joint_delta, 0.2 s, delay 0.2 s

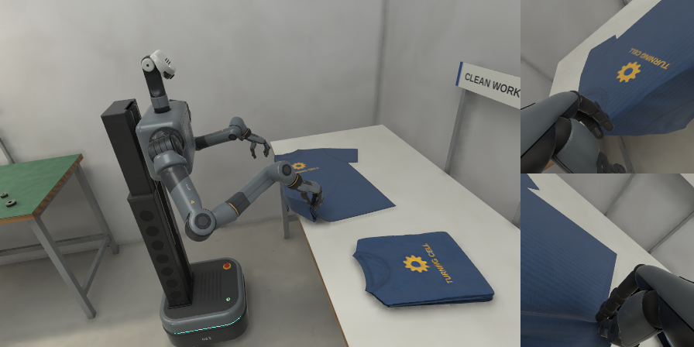R joints 15 48 -29 114 21 -67 45, 589 -239 888, 8 0 -100, 100 2 8, 0, tips 15 38 123, 24 50 125, 6 51 124, -13 48 121. L joints -19 32 -7 134 13 -74 28, 437 309 862, 1 0 -100, -99 -10 -1, 46, tips 17 -15 124, 26 -78 125, 6 -78 125, -15 -78 121. Torso joints 660. Base. Camera 338 -1242 1655, 5 86 -51, 99 -12 -11

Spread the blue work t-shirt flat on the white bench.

Rt506534482i498479489m500490494r500500500 L605539543447610462454500t500500500i500500500m500500500r500500500 B500500500
